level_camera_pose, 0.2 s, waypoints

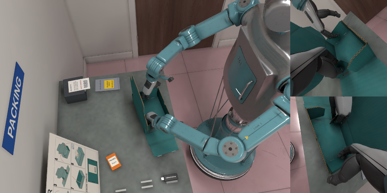R 22 1144 789, 26 86 43, -67 48 -57, 74, tips 15 2 124, 21 90 126, 4 92 125. L 3 1183 593, -19 98 -7, 50 3 -87, 0, tips 17 -42 123, 18 -54 125, 4 -52 123. Base. Camera 1211, -2 84 55, 100 2 0
R505786447526586543433548443074t500500500i500500500m500500500 L501796398481598493550503413000t500500500i500500500m500500500 B500500500

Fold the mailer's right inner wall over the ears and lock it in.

R505786447526586543434548443074 L500796398481598493550503413001t501480491i502516493m501505497
